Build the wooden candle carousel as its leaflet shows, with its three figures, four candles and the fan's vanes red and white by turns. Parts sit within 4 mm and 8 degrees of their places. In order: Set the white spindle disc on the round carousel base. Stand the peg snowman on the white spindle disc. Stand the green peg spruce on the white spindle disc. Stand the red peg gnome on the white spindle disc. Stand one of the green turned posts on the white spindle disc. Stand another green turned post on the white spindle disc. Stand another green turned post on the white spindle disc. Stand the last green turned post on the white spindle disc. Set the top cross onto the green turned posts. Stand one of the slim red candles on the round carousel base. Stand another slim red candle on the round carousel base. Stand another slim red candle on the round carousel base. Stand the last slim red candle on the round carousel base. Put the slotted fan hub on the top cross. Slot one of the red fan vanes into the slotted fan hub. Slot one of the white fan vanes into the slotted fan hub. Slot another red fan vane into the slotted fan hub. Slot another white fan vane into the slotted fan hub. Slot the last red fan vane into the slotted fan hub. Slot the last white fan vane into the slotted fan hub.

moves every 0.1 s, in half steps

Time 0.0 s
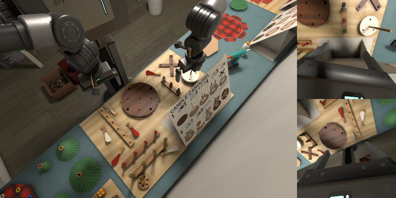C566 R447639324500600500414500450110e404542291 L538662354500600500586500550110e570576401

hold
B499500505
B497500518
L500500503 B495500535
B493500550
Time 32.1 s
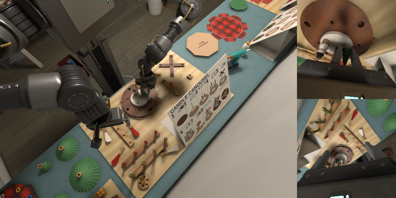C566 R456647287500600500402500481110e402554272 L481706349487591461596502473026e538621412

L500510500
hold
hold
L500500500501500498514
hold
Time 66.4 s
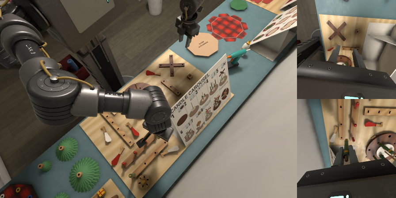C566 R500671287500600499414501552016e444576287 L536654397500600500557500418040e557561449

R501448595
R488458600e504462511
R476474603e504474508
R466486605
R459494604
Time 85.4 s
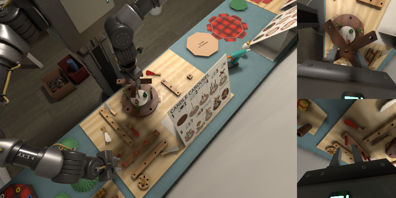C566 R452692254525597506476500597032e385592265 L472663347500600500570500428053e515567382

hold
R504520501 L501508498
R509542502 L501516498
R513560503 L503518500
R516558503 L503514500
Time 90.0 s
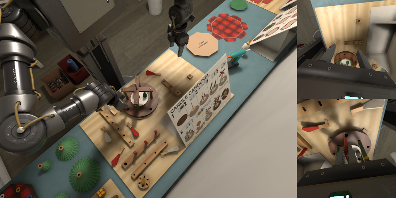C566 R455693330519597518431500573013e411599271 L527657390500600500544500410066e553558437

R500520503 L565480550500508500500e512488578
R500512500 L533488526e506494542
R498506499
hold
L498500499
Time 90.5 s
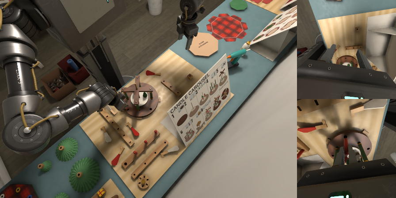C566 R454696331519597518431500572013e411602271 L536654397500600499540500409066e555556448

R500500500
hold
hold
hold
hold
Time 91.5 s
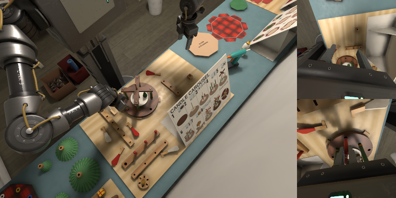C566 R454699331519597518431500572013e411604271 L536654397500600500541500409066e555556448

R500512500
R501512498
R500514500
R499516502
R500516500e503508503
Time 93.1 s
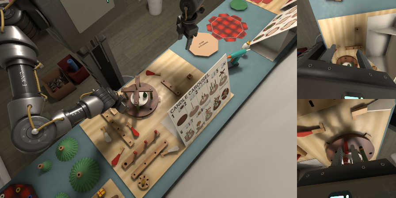C566 R454704331519597518431500572026e410606272 L536654397500600500541500409066e555556448

R495426472500496500500
R505436460500492500503
R527462437500484500500
R546482415502476501500e490462494
R557494402502470501500e504468498
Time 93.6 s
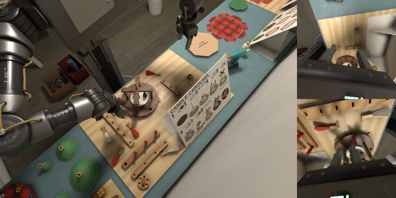C566 R458690317517596520424500565029e405593268 L536654397500600499541500409066e555556448

R558494400500470500500e514472502
R557494402499470502500
R556494403497472500504
R556494403498472499500
R556496403498472499505
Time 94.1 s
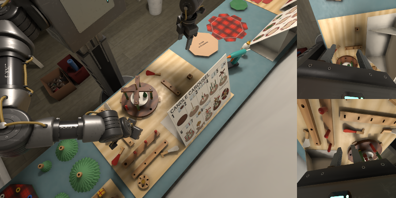C566 R471688295512597523411500545029e412588270 L536654397500600500541500409066e555556447

R554500412500474500500
R546508427499478502500
R529516456497486500500
R512522486
R502520501
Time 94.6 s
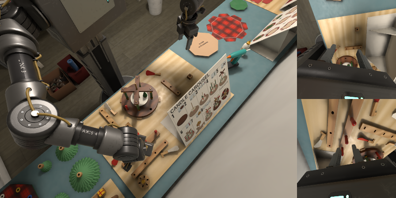C566 R482691277507597525404500528034e425589275 L536655397500600500541500409066e555556447

R500510503500500500500
hold
R500502500
hold
hold
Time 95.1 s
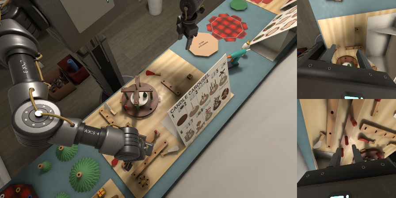C566 R482692278507597525404500528034e426590275 L536655397500600500541500409066e555556447

hold
R500520506
R501544511
R503560515
R506558515
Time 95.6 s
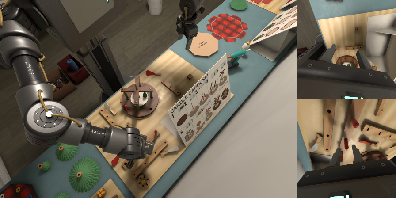C566 R482701280507597525404499528034e428595277 L536654397500600500541500409066e555556447

R505546512
R502532510
R500516506
hold
hold
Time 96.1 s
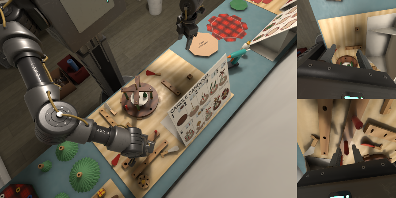C566 R483707282507597525404500528034e430601279 L536654397500600500541500409066e555556447

R500498500498500499466
hold
R500500500500500500500
R500500500
hold
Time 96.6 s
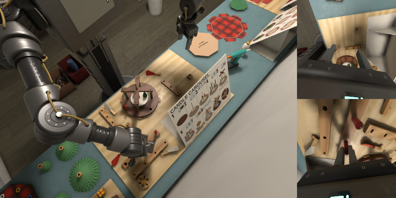C566 R483707282507597525404500528013e429601279 L536654397500600500541500409066e555556447

hold
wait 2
R499466502
R495434506500496500500
R473436529500484500500
R448464558499472502500
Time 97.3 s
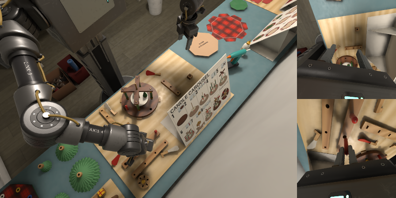C566 R481698284506597525403500523013e426593276 L536655397500600500541500409066e555556447

R448484577499464502500
R467488582500460500500
R494490587502460501500
R517488591502460501500
R536486594502458501500
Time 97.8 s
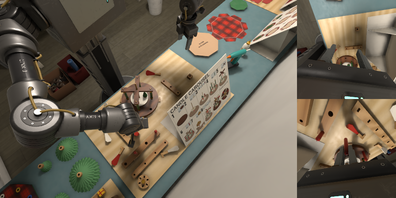C566 R475694304498597525400500490013e428589277 L536654397500600500541500409066e555556447

R545486593502458501500
R550486592502460501500
R548490588500462500500
R542502575500466500500
R530516554501476498500
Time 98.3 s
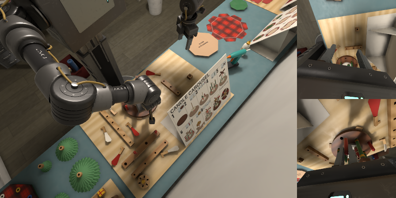C566 R487692327489597523410500457013e448587291 L536654397500600500541500409066e555556447

R517524530503488500500
R504524508
R498516499
R500510497498500499500
hold
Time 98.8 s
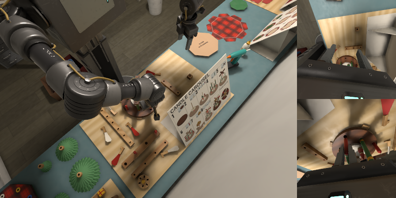C566 R489697330488596523412500452013e452591295 L536654397500600500541500409066e555556447

hold
hold
hold
hold
R499508502
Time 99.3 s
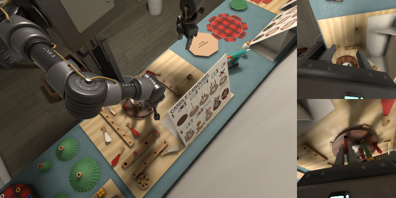C566 R489697330488597523412500452013e452591295 L536654397500600500541500409066e555556447

R499516502
R499518502
R500514500
R500512500
R500512500
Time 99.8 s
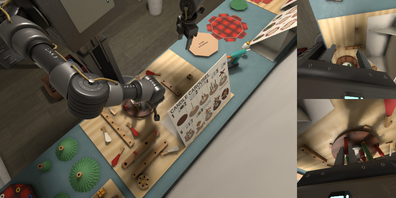C566 R489701330488597523412500452013e452594296 L536654397500600500541500409066e555556447

R500514500
R500516500
R500516500
R500516500
hold
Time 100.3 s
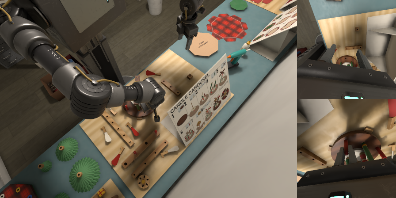C566 R489704330488597523412500452013e453597297 L536654397500600500541500409066e555556447

hold
hold
R500500500500500500513
hold
hold
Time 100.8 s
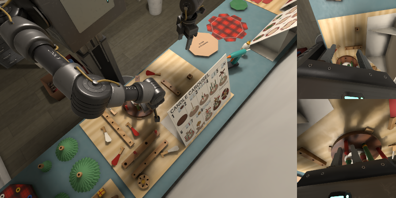C566 R489705330488597523412500452026e453597297 L536654397500600500541500409066e555556447

hold
R501482496
R505452488
R509424484499502502500
R509410484496508502500
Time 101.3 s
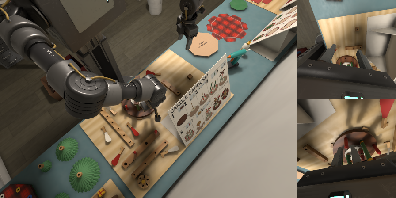C566 R490694328488597522412500453026e452591295 L536654397500600500541500409066e555556447

R500420479492516504500e492430485
R485440469486526504500e481446482
R468466457482532506503
R456482444481534504500
R449492436482534503500
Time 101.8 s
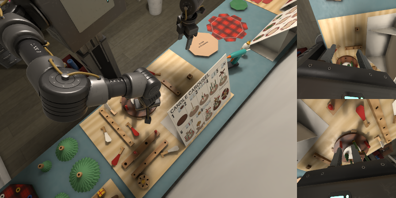C566 R484683318489599512403492477029e447579289 L536654397500600500541500409066e555556447

R446496431480534502500
R443500431479534503500
R445500432480534502500
R447500429480534502503
R454502427480534502500
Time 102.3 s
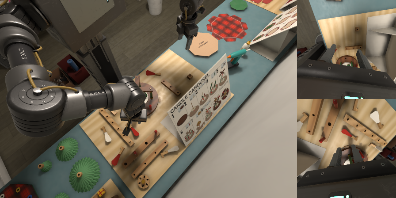C566 R471683302489599499401489505032e435577281 L536654397500600499541500409066e555556447

R464506428480534502500
R477508428480534499500
R492510425479534498500
R509512424479534498500
R524518426480534496503
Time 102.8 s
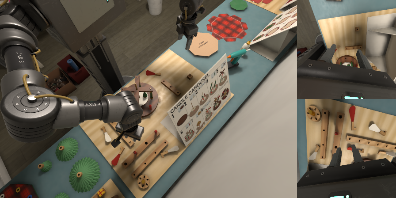C566 R467685283487598485407494537032e431579278 L536654397500600500541500409066e555556447

R530526428483530496500
R522530443485522496500e512542505
R512528468e503544500
R500522487e497530497
R498512496498500499500e498516499
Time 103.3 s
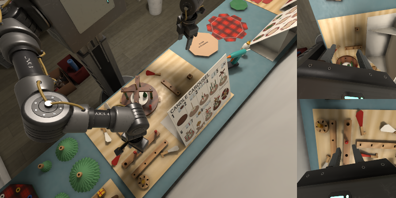C566 R471692271487597478414500551035e433587279 L536654397500600500541500409066e555556448

R497506500
hold
R500502500
hold
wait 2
R497520495
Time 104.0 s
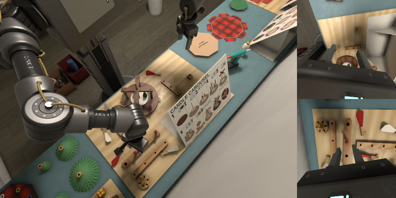C566 R471692271487597478414500551035e432588279 L536654397500600500541500409066e555556447

R495544490
R492560488e496556502
R492558485e493554502
R492548488e493542502
R495532493500500500500
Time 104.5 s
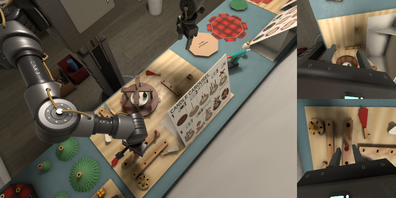C566 R469705268487597478414500551035e432599280 L536654397500600500541500409066e555556448

R498516499
hold
hold
R498500499500500500465
R498500499
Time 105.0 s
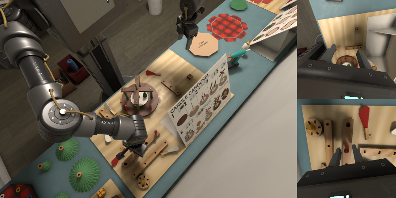C566 R469707268487597478414500551035e432600280 L536654397500600500541500409066e555556448

hold
hold
hold
hold
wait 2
R500466500
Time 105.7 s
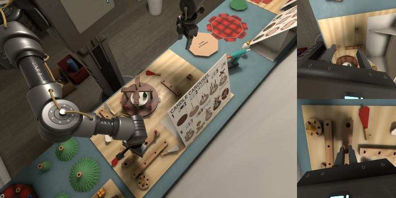C566 R469707267487597478414500552013e432600280 L536654397500600500541500409066e555556448

R502432504
R504410519500502500500
R505412538500504500500
R510408553500506500500
R512408560e519424511 Le500498500
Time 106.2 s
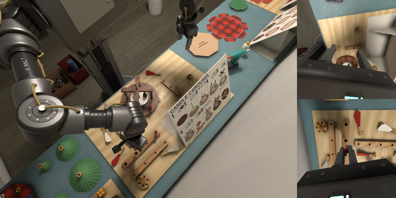C566 R470689272487597478415501553013e430587278 L536654397500600500541500409066e555556448

R515406565502506501500e529406522
R514408570502506501500e537396534
R515418578502508501500e539408541
R519428586500508503500e542430543
R519448598500508503500e550444553
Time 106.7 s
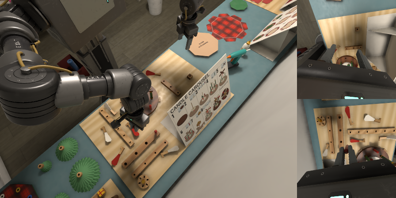C566 R474665292486597479418500558013e439565285 L536654397500600500541500409066e555556447

R521464605500506500500e553456558
R523482609500506500500e556478558
R523492612500506500500e559484566
R524498614502506501500e563484577
R523500612502506501500e559490576
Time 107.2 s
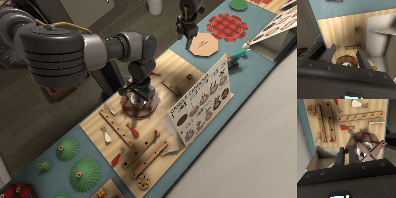C566 R480661320484597479422500562013e454558302 L536654397500600500541500409066e555556447

R522500610500506500500
R522500610501506498500
R522502610501506498500
R522506610500506500500
R523520606500506500500
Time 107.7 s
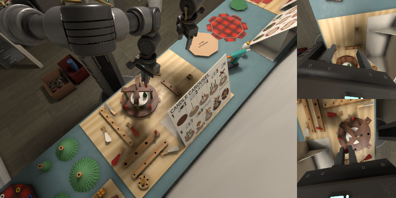C566 R486661348483597480425500566013e466560321 L536654397500600500541500409066e555556447

R521540599500506500500
R515570573500506500500
R509592545501506498500
R504606519501506498500
R500608503501506498500
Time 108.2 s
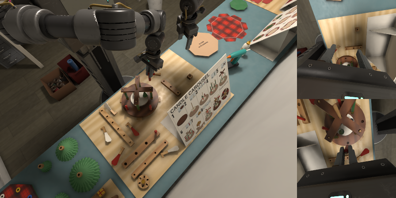C566 R489676364482596481429500570013e475577336 L536654397500600499541500409066e555556447

R498592499
R500568500501502498500
R500544500
R500528500
R500516500e498520499
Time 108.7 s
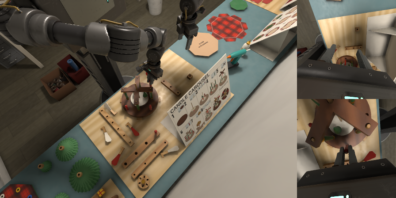C566 R489696365481597482430500572013e475590338 L536654397500600499541500409066e555556447

R500508497e498520493
R500504497
hold
hold
hold
L500500500
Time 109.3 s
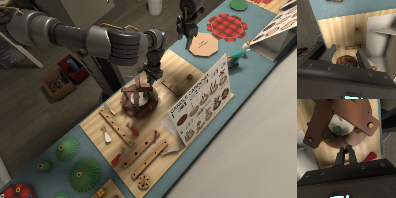C566 R489697364482597482430500572013e475592337 L536654397500600500541500409066e555556448

hold
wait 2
R500508500
R498516499
R498518499
R500514500
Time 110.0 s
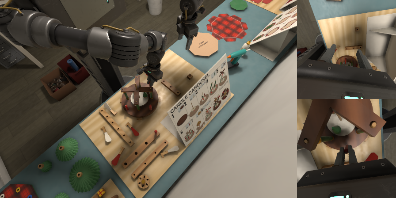C566 R489700364481597482430500572013e475594337 L536654397500600500541500409066e555556448

R500514500
R500514500
R500514500
R500514500e499522502
R500516500e497528500
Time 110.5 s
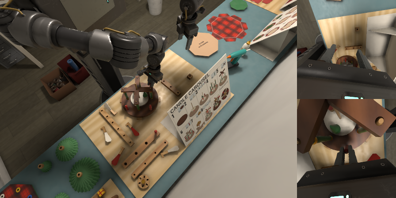C566 R489703364481597482430500572013e475597338 L536654397500600500541500409066e555556448

R500516500e494528495
R500510500
hold
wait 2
R500502500500500500513
hold
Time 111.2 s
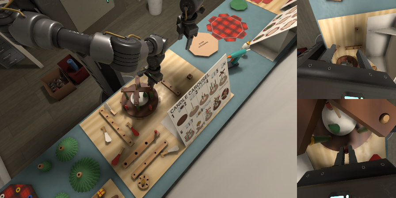C566 R489705364482597482430500572013e474601337 L536654397500600500541500409066e555556447

hold
hold
hold
R498498499
R502480504
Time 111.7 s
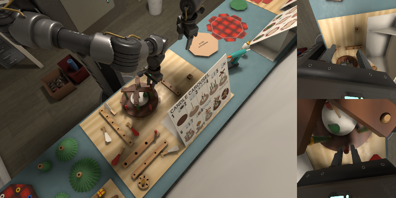C566 R489705364482597482430500572026e474601337 L536654397500600500541500409066e555556448

R508450509
R518426507498504499500
R527418496500508497500
R538426474499516492500
R549434445499526486500e491434461
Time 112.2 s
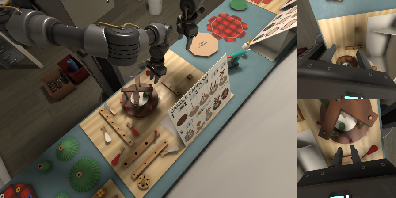C566 R496687362485597483436503577026e475589335 L536654397500600499541500409066e555556447

R550446422501532483503e484436447
R541454411503534481500 Le500502497
R524466407503536481500
R505474402503536481500
R490476397503536481500
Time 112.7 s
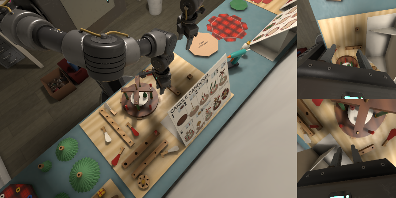C566 R503677339496599488464510593029e467578316 L536654397500600500541500409066e555556448

R474490394504536483500e432484395
R467494393506536484500
R465494389506536484500
R466494392506534484504
R466496392504534483500
